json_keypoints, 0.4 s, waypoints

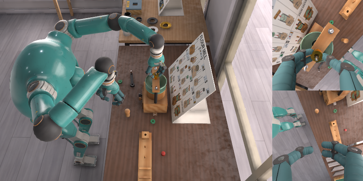R 386 -252 346, 0 0 -100, 96 -30 0, 19, tips 0 -19 129, 12 17 131, -12 17 130. L 593 -4 254, 1 1 -100, -87 -50 -1, 21, tips 0 19 145, 12 -19 146, -12 -20 146. Base. Camera 549 -874 1221, -5 62 -79, 100 3 -3
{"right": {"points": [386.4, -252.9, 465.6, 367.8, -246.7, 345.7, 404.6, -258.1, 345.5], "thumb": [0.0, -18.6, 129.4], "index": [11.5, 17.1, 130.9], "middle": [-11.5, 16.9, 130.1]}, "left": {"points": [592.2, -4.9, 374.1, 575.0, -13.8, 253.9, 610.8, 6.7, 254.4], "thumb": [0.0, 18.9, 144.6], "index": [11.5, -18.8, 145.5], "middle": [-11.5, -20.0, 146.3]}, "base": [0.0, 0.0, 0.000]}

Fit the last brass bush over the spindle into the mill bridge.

{"right": {"points": [386.1, -253.0, 465.7, 367.5, -246.8, 345.8, 404.3, -258.2, 345.7], "index": [11.5, 16.8, 130.6], "middle": [-11.5, 17.0, 130.0]}, "left": {"points": [592.0, -4.9, 366.4, 581.2, -10.2, 246.3, 604.1, 2.9, 246.5], "thumb": [0.0, 1.8, 137.6], "index": [11.5, -5.8, 140.6], "middle": [-11.5, -4.0, 140.3]}, "base": [0.2, 0.1, 0.000]}
